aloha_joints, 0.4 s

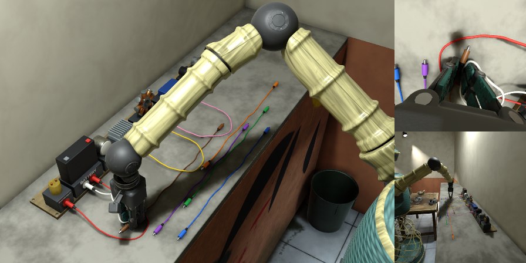R joints 126 16 47 98 -55 -60 -16, 741 12 1041, 0 0 -100, 97 -26 0, 18. Torso joints 669. Base. Camera 285 649 2053, 28 -68 -67, -92 -39 0
[2.201, 0.273, 0.828, 1.709, -0.953, -1.047, -0.276, 0.16, 0.669, 0.000, 0.000, 0.000]

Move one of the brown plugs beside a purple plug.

[2.206, 0.275, 0.830, 1.709, -0.949, -1.050, -0.279, 0.25, 0.669, 0.000, 0.000, 0.000]
